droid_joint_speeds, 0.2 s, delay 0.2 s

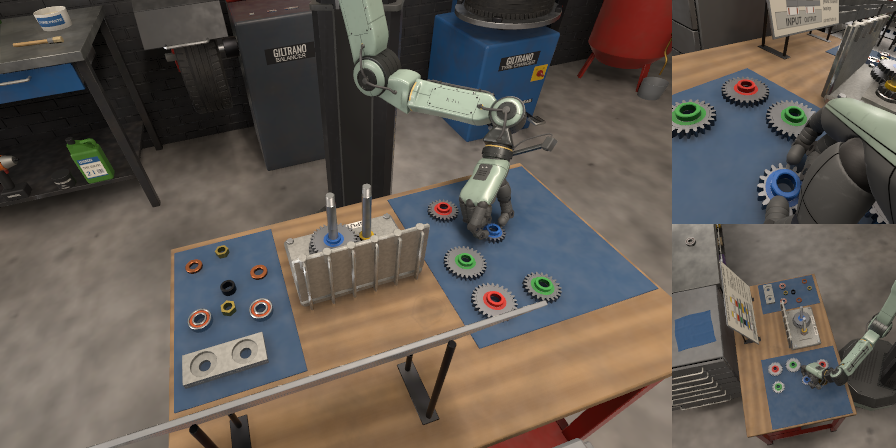R joints -68 9 82 -42 -84 118, 413 419 14, 25 31 -91, 76 -65 -1, 24, tips 22 26 129, 22 87 131, 8 52 89, -13 48 80. Torso joints 708. Base. Camera 1082 241 666, -68 -20 -70, -23 97 -6

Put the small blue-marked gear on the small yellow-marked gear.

[0.00, 0.00, 0.00, 0.00, 0.00, 0.00, 0.84, 0.001, 0.025, 0.004, 0.005, -0.025, 0.000, 0.000, 0.000, 0.000, 0.000, 0.000, 0.000, 0.000, 0.000, 0.000, 0.00]
